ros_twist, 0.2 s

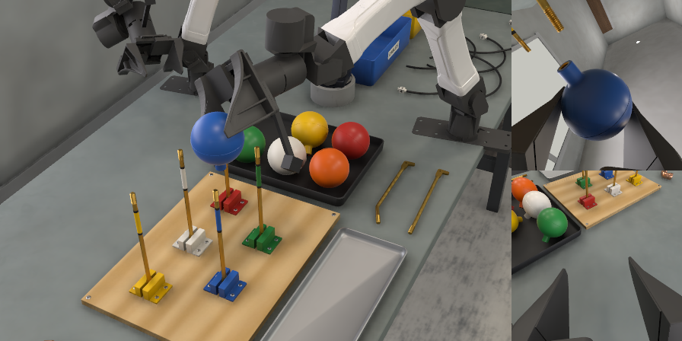R 234 -294 143, 65 58 -49, 73 -65 21, 75. L 618 16 288, 93 -36 7, 23 72 65, 73. Camera 1339 392 842, -73 -32 -60, -37 93 -4

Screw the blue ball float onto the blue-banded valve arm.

right_twist: {linear: {x: 0.000, y: 0.000, z: 0.000}, angular: {x: 0.00, y: 0.00, z: 0.00}}
right_gripper: {position: 0.075}
left_twist: {linear: {x: 0.048, y: -0.019, z: -0.030}, angular: {x: 0.00, y: 0.00, z: 0.00}}
left_gripper: {position: 0.068}
